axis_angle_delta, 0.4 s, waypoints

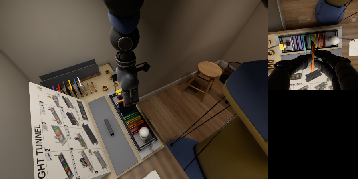R 534 -204 233, 1 3 -100, -21 98 3, 0, tips 0 -12 176, 15 11 178, -15 11 178. Base. Camera 549 94 663, -9 -62 -78, -99 13 1

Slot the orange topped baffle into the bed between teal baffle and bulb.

position: -2.9 3.3 -6.1; rotation: 0.06 0.03 1.00 9.6; gripper: 0.0; thumb: 0.0 1.7 -0.8; index: 0.0 -1.4 -0.6; middle: 0.0 -1.4 -0.6
base: 0.0 0.0 0.0
